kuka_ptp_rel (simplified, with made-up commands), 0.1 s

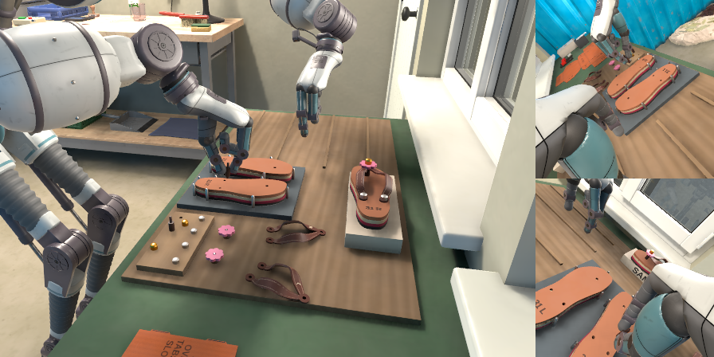R joints 80 63 -65 128 -136 65 -133, 629 -199 97, 1 0 -100, 94 33 1, 0, tips 21 45 153, 24 70 155, 9 55 80. L joints 116 38 -102 86 123 -54 -64, 752 67 101, 1 -1 -100, 13 99 -1, 47, tips 21 -12 154, 21 -104 155, 9 -54 93. Torso joints 414. Base. Camera 879 -910 464, -21 86 -47, 97 23 0

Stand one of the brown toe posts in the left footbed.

R: PTP_REL {A1 0.65, A2 -3.57, A3 -0.15, A4 -1.75, A5 -1.52, A6 2.66, A7 2.41}
L: PTP_REL {A1 -0.02, A2 -0.04, A3 0.01, A4 -0.10, A5 0.03, A6 -0.04, A7 -0.05}
L: GRIP(47.6)
